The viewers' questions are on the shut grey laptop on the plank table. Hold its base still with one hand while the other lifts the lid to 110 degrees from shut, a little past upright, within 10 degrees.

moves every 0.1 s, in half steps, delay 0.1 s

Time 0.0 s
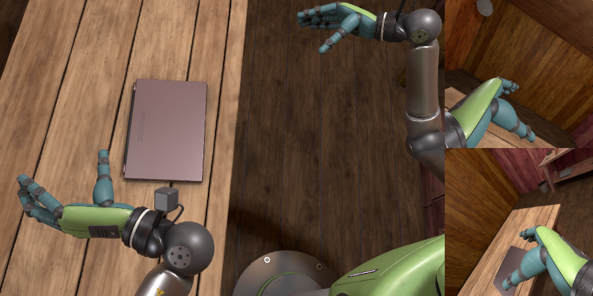C567 R565672396412533466472521594096t515488623i521606624m504606625r487607622l472604602e649720351 L454637298448525582585520548096t515512623i521394624m504394625r487393622l472396602e469678209

hold
Lt507496501i500497499m500499500
Lt537474501i501491496m500491499r500496499
Lt558443487i503475486m500478495r499487495l497496497
Lt550418467i505470479m500461483r497472485l494491493
Lt510412453i505473478m500465479r496470480l490484486
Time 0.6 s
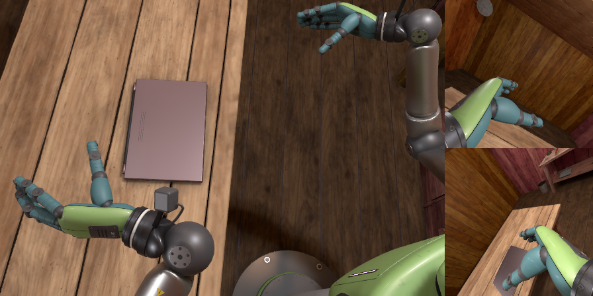C567 R565672396412533466472521594096t515488623i521606624m504606625r487607622l472604602e649720351 L454637298448525582585520548095t539499625i522389622m504388625r487391621l472396602e469678209

Lt485439464i503484485r496479484l491484485
Lm501491491r498490490l494489489
Lt488491496r499495495l497495494
Lt492496499l498497496
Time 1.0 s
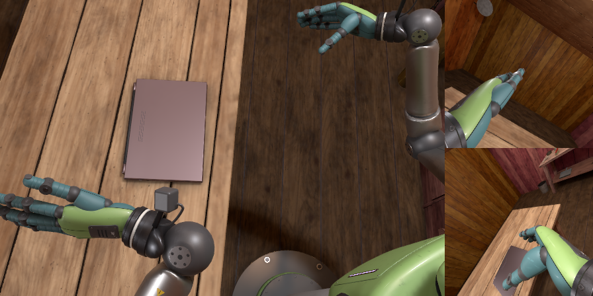C567 R565672396412533466472521594096t515488623i521606624m504606625r487607622l472604602e649720351 L454637298448525582585520548034t566403578i527360601m504349604r483359601l462381590e469678209

Rm500498500 Li500499498l499497496
Ri498500500m500481499r500489501l500498501 Ll499498497
Ri496500500m500456485r500458494l502476507 Lt499499499l500498497
Ri495500500m502445462r502437467l506446496 Lt500499499i500500499l500499499
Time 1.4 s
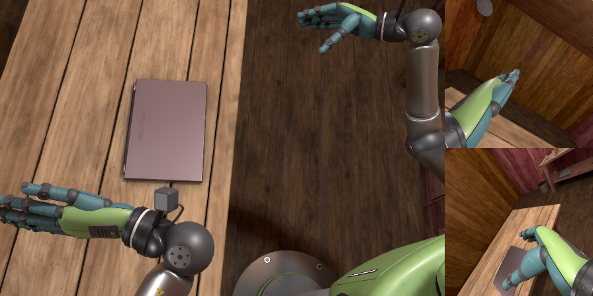C567 R565672396412533466472521594096t515488623i521606624m504605625r487606622l472604602e649720351 L454637298448525582585520548030t556397576i527358599m505346602r482355597l460378587e469678209

Rm502459456r503450448l507439468 Lt500499499i500500499l500498497
Ri498500500m502483469r502477457l505462455
Rl501489465 Li500499499
Rm500499494l500500486 Li500496495
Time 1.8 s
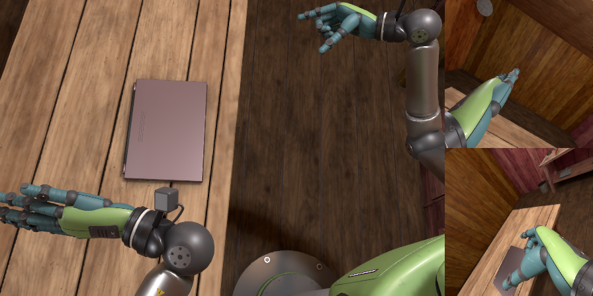C567 R565672396412533466472521594072t515488623i516604624m506545585r490540581l478541586e649720351 L454637298448525582585520548028t556396575i526361602m505346602r482355597l460378587e469678209

Ri500499500m500500496r500501495l500501494
R496506496503498500500t500506501i500494501m500500497 L499508501499504501500e504514496
R490514490507496498500t500511501i500489501 L496522504494510506500e511538486
R480522483513494496500t500512501i500486498 L493540507489516509500e522580488
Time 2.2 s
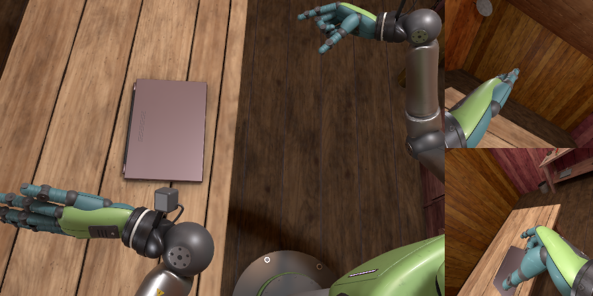C567 R565672395412533466471520594069t515489623i516603624m506544575r490540567l478539561e649721351 L454637299449525582586521547028t556396575i526360601m505346602r483355597l461379587e469679208

R473532476518492493500t500511499i499486492 L489554509485522513500i501497496
R469536472521490493500t500511493i500486484 L483560509485526516500
R469536472521490495500t500512485i501489485 L485562507485528516500
R469536472521490495500t500510484i500497492 L486562509485526516500
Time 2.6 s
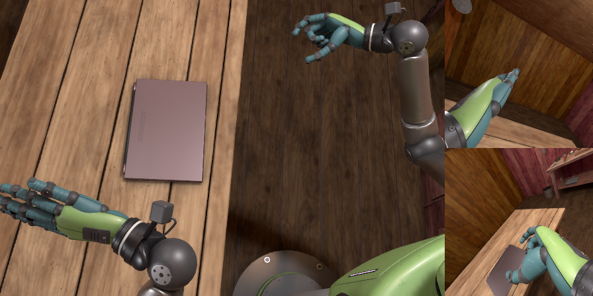C567 R560678392415540466467512594046t515503624i515585620m506544575r490540566l478539560e649724348 L453646301458529586589531533028t556396575i526360601m505346602r483355597l461379587e477699205

R469536472521490493500t500504491i501498497 L487560510485526516500i500497496
R469534472521490493500t500501498i500501500 L487558510485526516500e545528454
R470534474520490494500t500504500i501496499m500500499r500500499l501500499 L486556509483528514500e535510453
R470534474520490494500t501503498i500499500 L487556510483528514500e526498456
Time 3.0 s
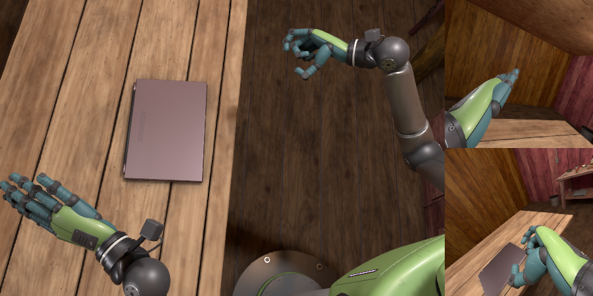C567 R553687385421551467459496591031t516514609i516578608m506544575r490540566l478539560e649727345 L450662303474537589588546506028t556396575i526360601m505346602r483355597l461379587e488712196

R469534472521490493500t500504499i500496499 L487556510485526516500e521486456
R467532471523490494500t501507498i501493498m500500497r500500497l500500498 L486556511485526516500
R469532472523490494500t500500499i500499500m500500501r500500501l500500501 L486554511485526516500
R469530472520492494500i499503501m500500501r500500501l500500501 L486552511483526514500
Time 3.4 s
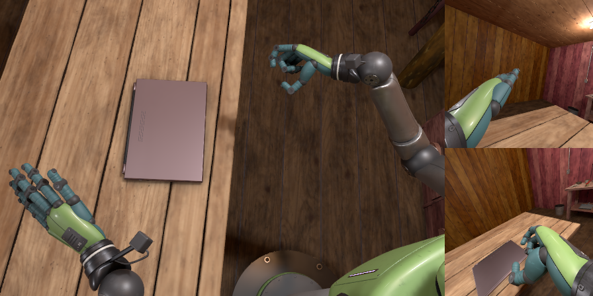C567 R546695378426560470452484586024t516519607i517573607m506544573r490540565l479539559e648729342 L447674306488547587581556482028t556396575i526360601m505347602r483355597l461379587e492709187

R469530472520492494500i499505501 L487552510483526514500
R469530472521490493500 L487552513485528516500
R469532472521490493500 L487554513482528516500e467394485
R474524478516492496500 L489544509485522513500e470406496
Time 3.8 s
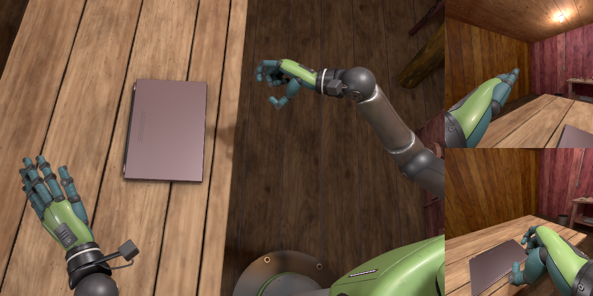C567 R539702372431568475445473579027t516518607i516576607m506544574r490540566l479539560e647731340 L445687308499557582568561458028t556396575i526360601m505347602r483355597l461379587e488692180

R484516485511494497500 L492528506492514509500
R490510490508496497500 L494518506494508506500e486458506
R491510492507498498500 L496518504493506504500e492486509
R491510492506498500500 L494516503496508504500e496502507
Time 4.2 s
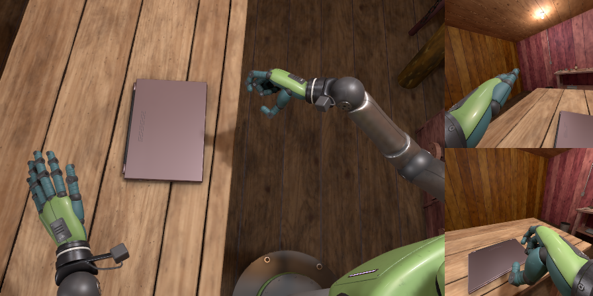C567 R535706369434572478440468574027t516518607i516576607m506544574r490540566l479539560e646731340 L444694310505563577558561446028t556396575i526360601m505347602r483355597l461379587e483676180

R490510490506496497500 L496516501496508504500e499516507
R487512490508496497500 L494520503494510506500e497528511
R480520483513494496500 L492538509487518510500e493538521
R473530473517492494500 L490552513483524514500
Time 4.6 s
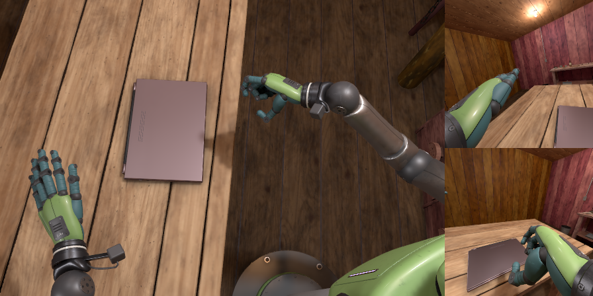C567 R533708367436574481438464570027t516518607i516576607m506544574r490540566l479539560e645732339 L443698311507567574551561440028t556396575i526360601m505347602r483355597l461379587e482679182

R467532471520490494500 L490554516483528514500
R468536469523490494500 L490556516483528514500
R469538472523490494500 L490558516483528517500
R470538471520490494500 L490560516483528517500
